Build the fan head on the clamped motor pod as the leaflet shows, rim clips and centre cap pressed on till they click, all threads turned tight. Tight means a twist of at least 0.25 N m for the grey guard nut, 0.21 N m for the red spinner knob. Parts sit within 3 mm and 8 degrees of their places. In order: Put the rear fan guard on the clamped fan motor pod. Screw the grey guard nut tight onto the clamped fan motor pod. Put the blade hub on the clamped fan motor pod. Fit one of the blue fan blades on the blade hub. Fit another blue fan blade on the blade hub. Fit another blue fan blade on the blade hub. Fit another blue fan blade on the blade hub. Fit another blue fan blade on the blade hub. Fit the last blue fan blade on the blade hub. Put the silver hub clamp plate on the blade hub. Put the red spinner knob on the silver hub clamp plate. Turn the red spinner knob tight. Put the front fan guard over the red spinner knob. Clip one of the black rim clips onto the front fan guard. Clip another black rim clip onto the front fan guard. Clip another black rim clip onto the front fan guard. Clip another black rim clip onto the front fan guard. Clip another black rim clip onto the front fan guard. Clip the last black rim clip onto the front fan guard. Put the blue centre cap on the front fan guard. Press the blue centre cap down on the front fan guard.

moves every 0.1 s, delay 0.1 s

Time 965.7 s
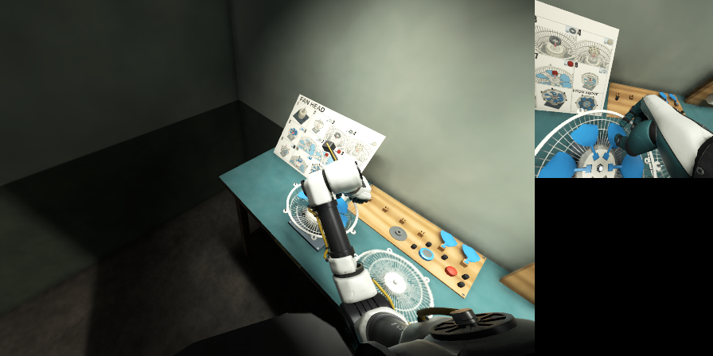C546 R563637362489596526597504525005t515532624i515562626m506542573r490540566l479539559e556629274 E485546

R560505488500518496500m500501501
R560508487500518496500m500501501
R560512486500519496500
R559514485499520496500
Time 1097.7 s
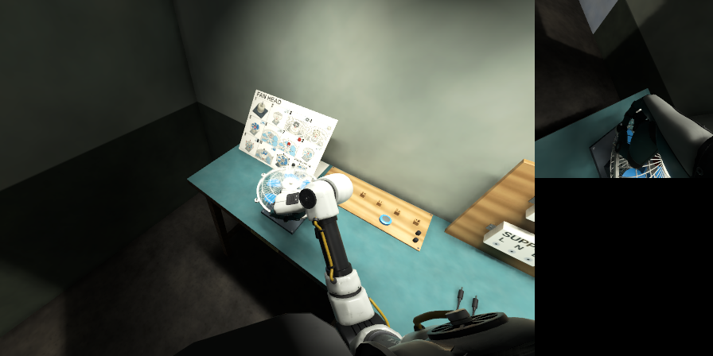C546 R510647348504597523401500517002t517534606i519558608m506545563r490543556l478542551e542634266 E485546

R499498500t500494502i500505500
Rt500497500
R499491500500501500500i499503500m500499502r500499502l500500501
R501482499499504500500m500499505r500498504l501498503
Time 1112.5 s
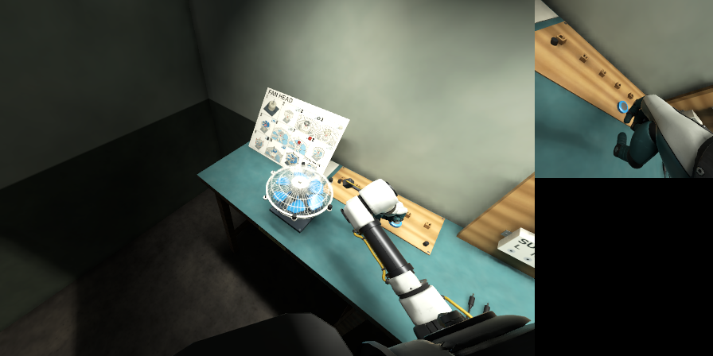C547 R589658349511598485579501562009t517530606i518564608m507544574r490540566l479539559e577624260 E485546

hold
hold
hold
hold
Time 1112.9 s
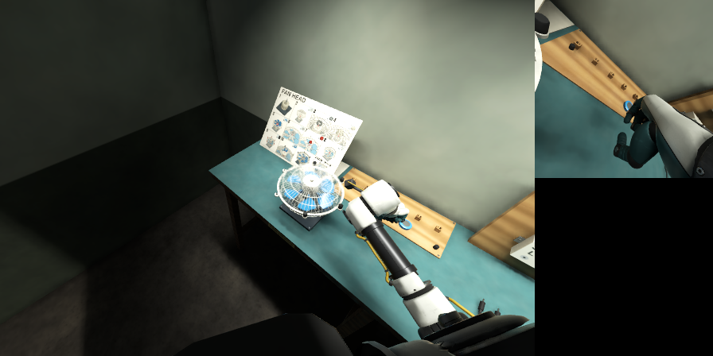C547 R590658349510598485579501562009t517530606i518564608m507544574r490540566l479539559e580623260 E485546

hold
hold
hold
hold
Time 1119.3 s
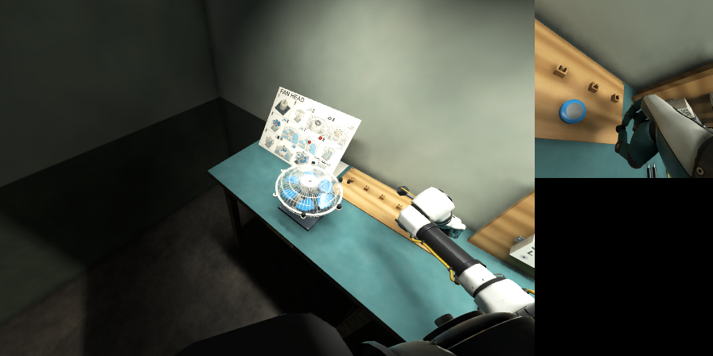C547 R628663343512596474591500542001t518534606i519557608m507545563r490542556l478541551e595609264 E485546

R451474531496492500500
R452475529497492501500
R451475528497492502500
R451475527498492502500
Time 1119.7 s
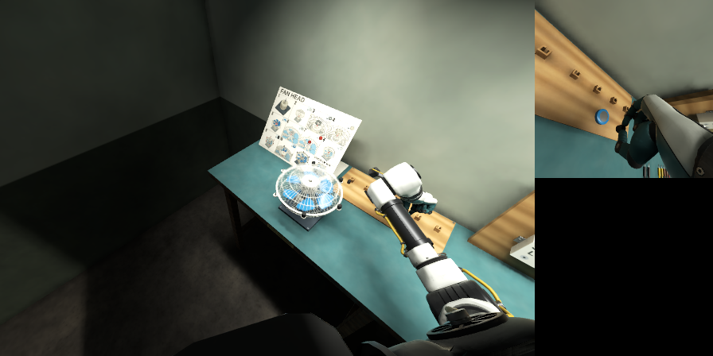C547 R609653356515594470586503552001t518534606i519557608m507545563r490542556l478541551e579617277 E485546

R450476527498492503500
R449477527499492504500
R448477527499492504500
R448478526500492504500
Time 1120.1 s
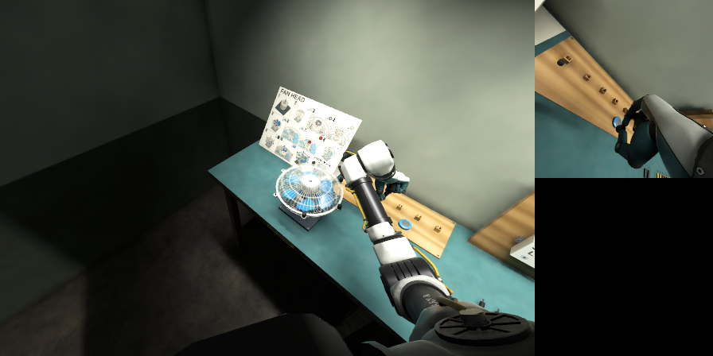C547 R589643368514594469579508561001t518534606i519557608m507545563r490542556l478541551e560619291 E485546

R448479525501492504500
R448481525502492503500
R447483525502493503500
R445486524502493503500
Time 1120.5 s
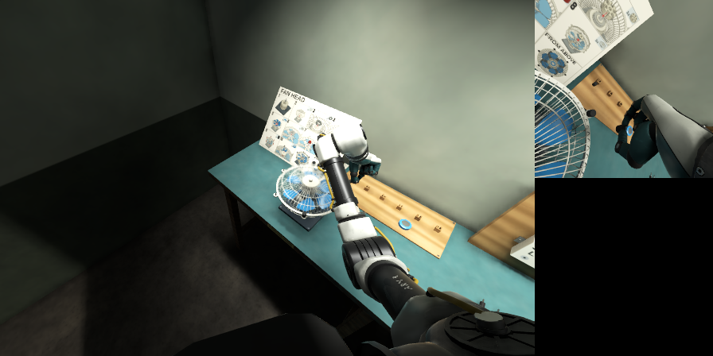C547 R568636379513595472571511570001t518534606i519557608m507545563r490542556l478541551e543615301 E485546

R444487524503493502500
R444490523503493501500
R442493522504494501500
R442498519504494500500
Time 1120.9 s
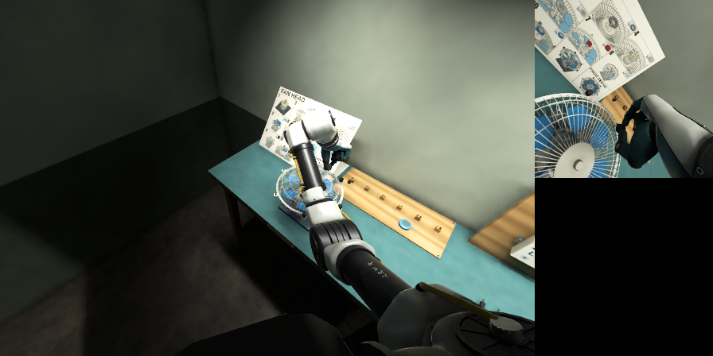C547 R546631390513596476564510576001t518534606i519557608m507545563r490542556l478541551e526608306 E485546

R441502517505493499500
R444509514506492498500
R447516512507492498500
R459520508506493498500
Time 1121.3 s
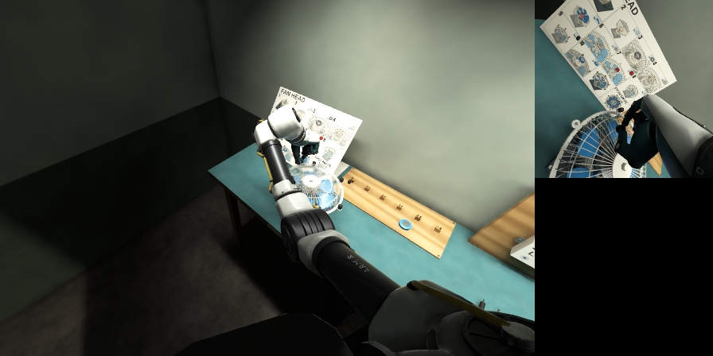C547 R523634398517597484556504583001t518534606i519557608m507545563r490542556l478541551e512603306 E485546

R475519504504495498500
R490515500503497499500
R497508499
R499502498
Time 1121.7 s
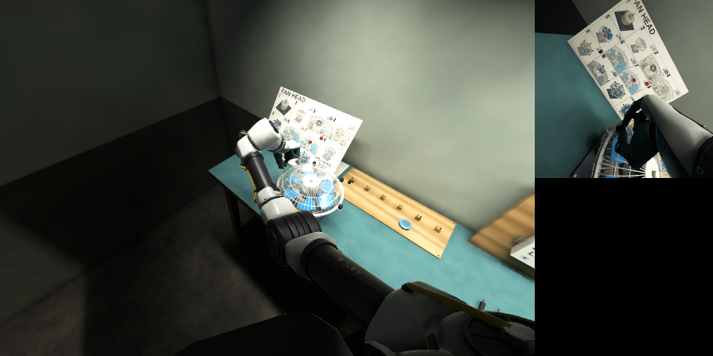C547 R514641400520597490551498586002t518534606i519557608m507545563r490542556l478541551e509604304 E485546

hold
hold
hold
hold
Rt502506498r500501499
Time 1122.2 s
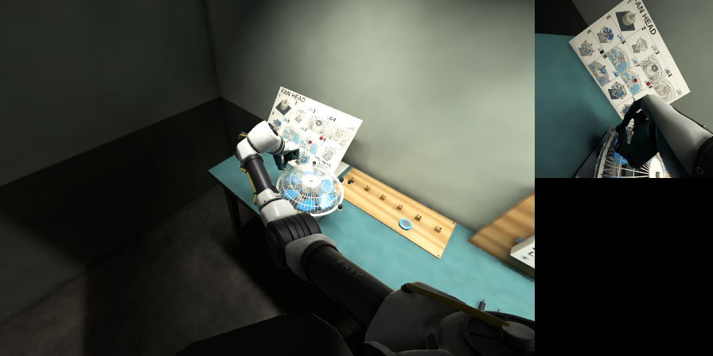C547 R513642400520598491550498586002t518534606i519557608m507545563r490542556l478541551e509604304 E485546

hold
hold
R500500498500500499500
R500502498
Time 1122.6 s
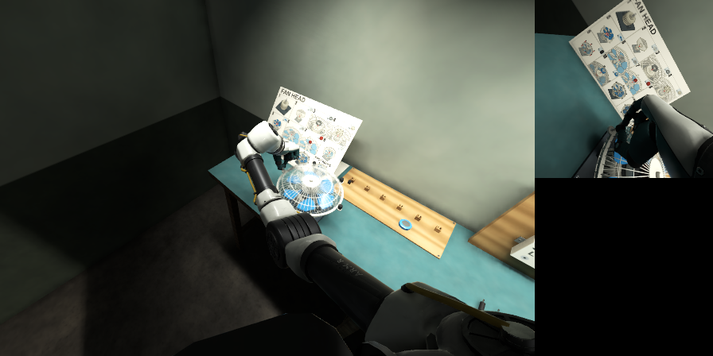C547 R513642400520598491551498586002t519534606i519557608m507545563r490543556l478541551e509604304 E485546

R499504498501500498500
R499504498
R499504498
R500503498
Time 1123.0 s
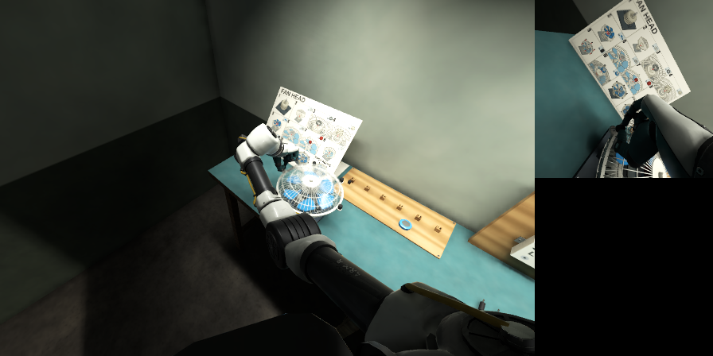C547 R513644401522597491551496586002t519534606i519557608m507545563r490543556l478541551e509604304 E485546

R500503498
R500503498
R500503498
R500502498
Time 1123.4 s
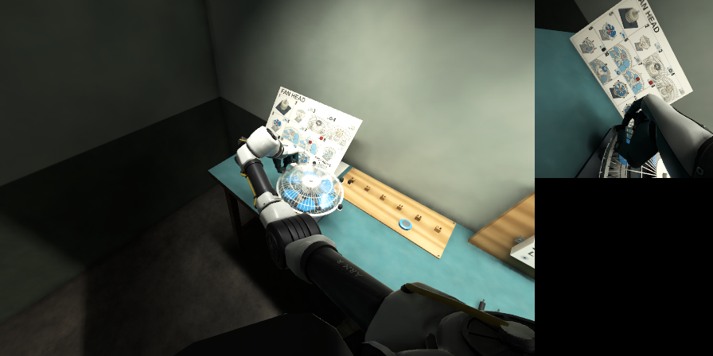C547 R513646401522597491550496586002t519534606i519557608m507545563r490543556l478541551e509604304 E485546

hold
hold
Rt500508497i501492495
R500501497t501513493i502487491m500500501r500500501l500500501
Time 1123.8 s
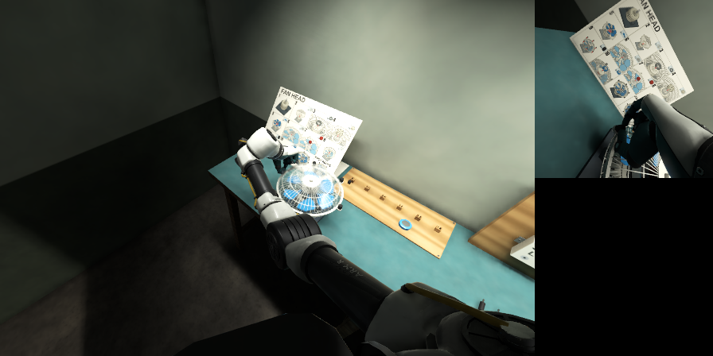C547 R513646401522597491551496586002t519534606i519557608m507545563r490543556l478541551e509604304 E485546

R499503497500499500500t502518490i503483488
R499505496
R500507495i503482488m500500499r500501499
R500509495l500500499
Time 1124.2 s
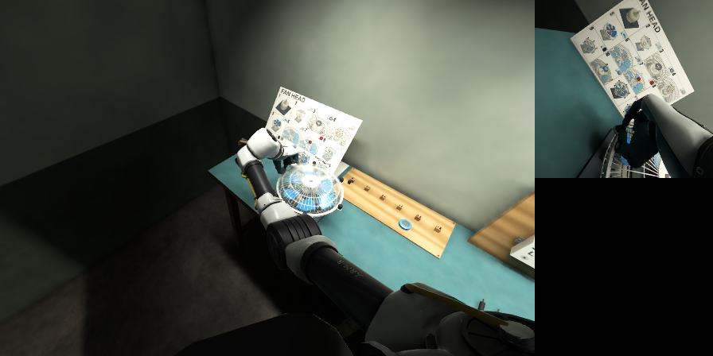C546 R513647401522597492550496587001t518535606i519557608m507545564r490542557l478541552e509605304 E485546

R500511494
R499513494
R499515494
R500499498500500500500
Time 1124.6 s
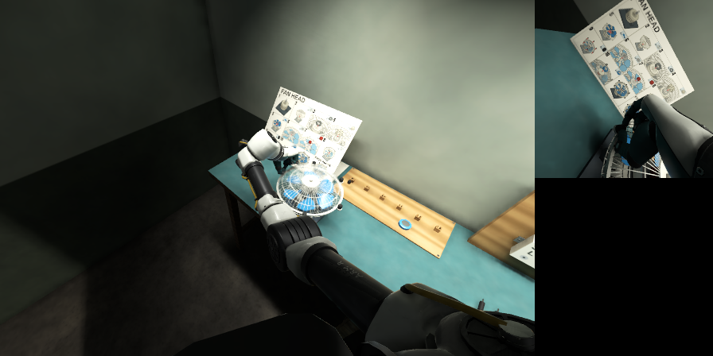C546 R513647401522597493550495587001t518535605i519558607m507545563r490543556l478541551e509605304 E485546

R500498498499500500500
Rt501518490i503482489
hold
hold
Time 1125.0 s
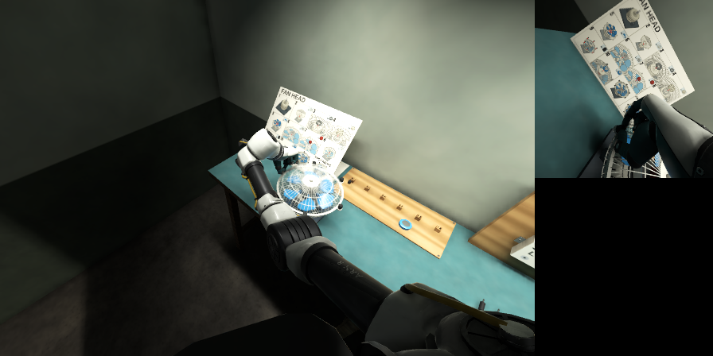C547 R513647401522597492550496587001t518534606i519557608m507545563r490543556l478541551e509605304 E485546

hold
R499498497t502515492i503485491
R499498497499500500500t501506497i501494497
Rt500499500i500501500
R500497497t500496501i500503500
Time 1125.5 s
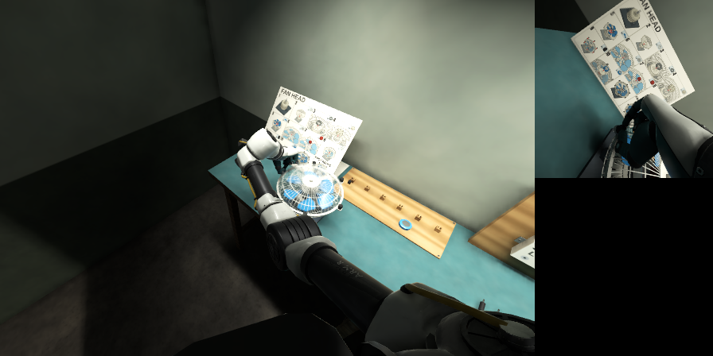C547 R513647400522597491550497587002t518534606i518557608m507545563r490543556l478541551e509605303 E485546

Rt500494501i500505500
R500495498t500494501i499507499m500499505r500499502l500499501
R499488498t500499499m500498507r500498506l501498505
R498478499i499502500m500498508r500498504l501499504
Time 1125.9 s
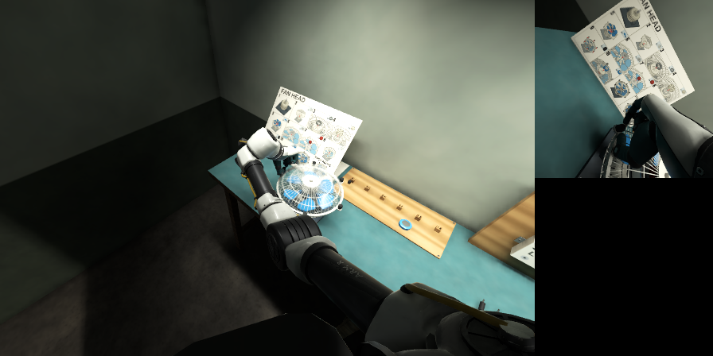C547 R513645400522597491550497587010t518528607i518564608m507544567r490542558l478540552e509605303 E485546

R495464501501500500500m500500506r500499507l501499503
R493454503m500501504r500499505l500500502
R496449500r500499505
R502451496r500500502l500500502
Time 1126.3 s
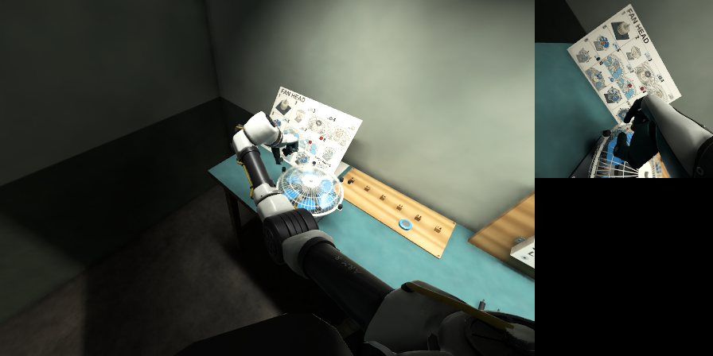C547 R512629402522597492550496587009t518530606i517564608m507544573r490540565l478540556e507600306 E485546

R505461495m500500501r500500501
R504473495l501500502
R502485497499500499500
Rl500500502
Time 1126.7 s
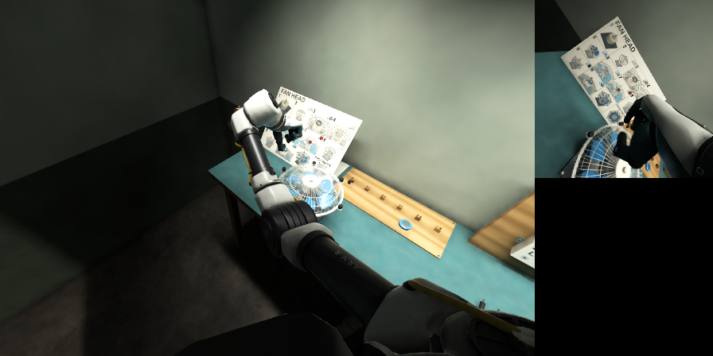C547 R513617401522597492550496587009t518530606i517564608m507543574r490540566l479539558e506597308 E485546

hold
hold
hold
Rl501500500
hold
R500499498
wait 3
B503500503
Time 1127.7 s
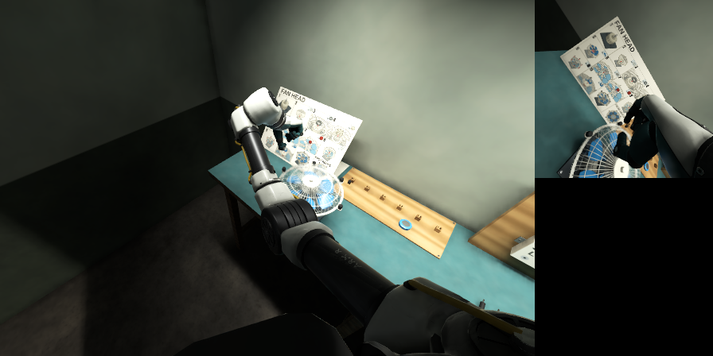C547 R513617400522597491550496587009t518530606i517564608m507543574r490540566l479539559e506597308 E485546

B510501512
B520502524
B529503534
B535504540
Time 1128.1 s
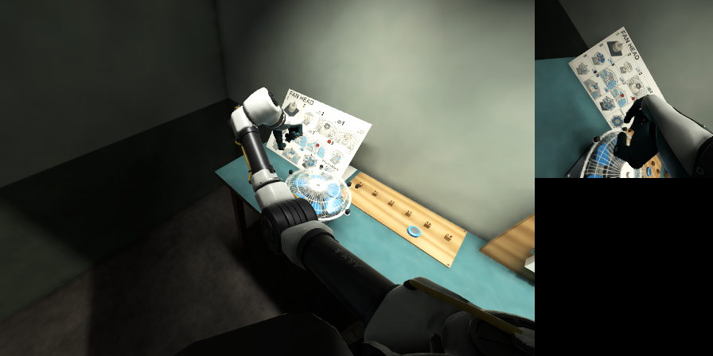C546 R513617402522597492550496587009t518530606i517564608m507543574r490540566l479539559e505596312 E485546

B536504541
B532504537
B524503528
B513502516
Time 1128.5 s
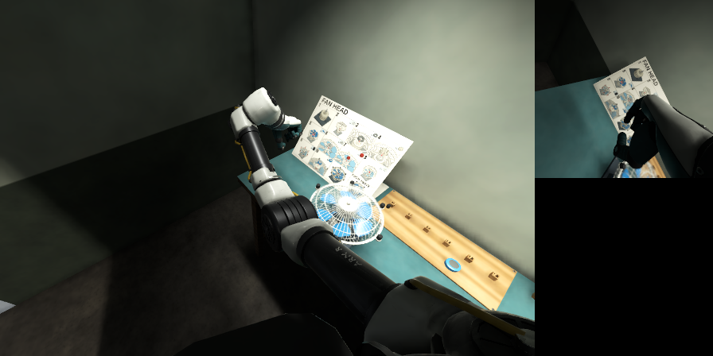C547 R513618401523597491550497587009t518530606i517564608m507543574r490540566l479539559e506596308 E485546

hold
hold
hold
hold
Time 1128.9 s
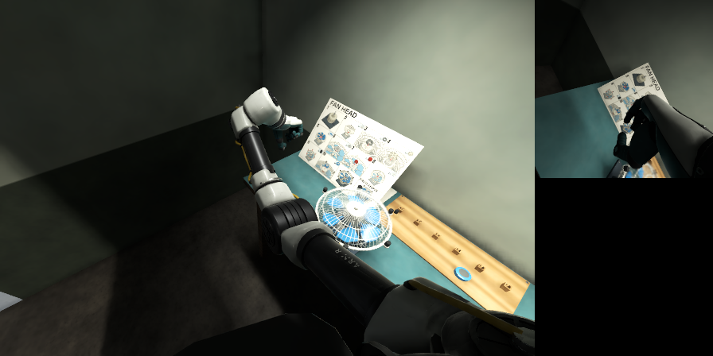C546 R513617402522597492550496587009t518530606i517564608m507543574r490540566l479539559e506597311 E485546

hold
hold
hold
hold
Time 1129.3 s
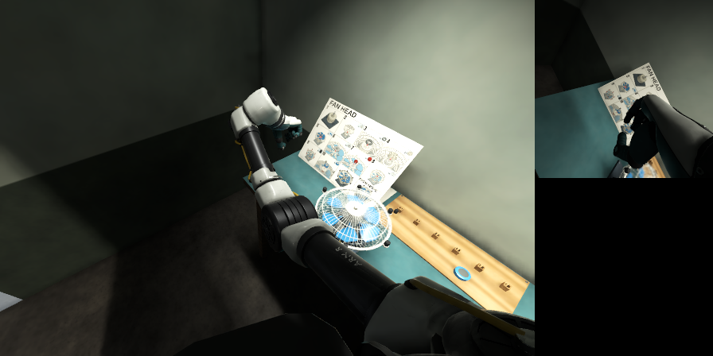C546 R513617402522597491550496587009t518530606i517564608m507543574r490540566l479539559e506596310 E485546

hold
hold
R504494498500496501500
R511490497499490503500
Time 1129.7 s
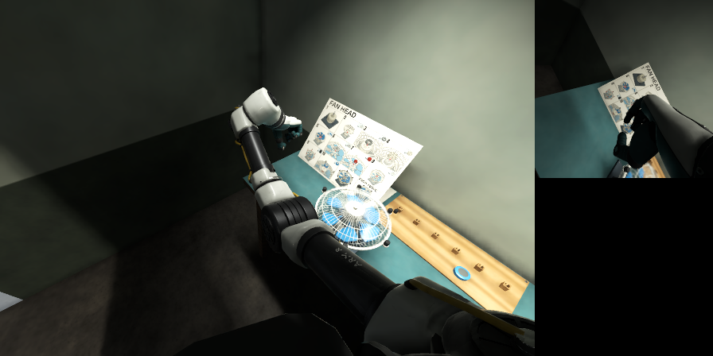C546 R513617402522597492548497587009t518530606i517564608m507543574r490540566l479539559e506597311 E485546

R530496494497484505500
R547506490496480507500
R558511485497480506500
R560511481497482504500
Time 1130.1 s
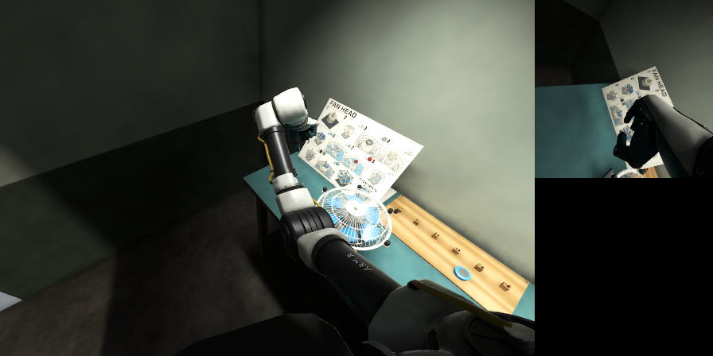C546 R530618399516598492525503597009t518530606i517564608m507543574r490540566l479539559e522607309 E485546

R557511478497484502500
R555512477497485500500
R554513476497485498500
R555515477497485497500
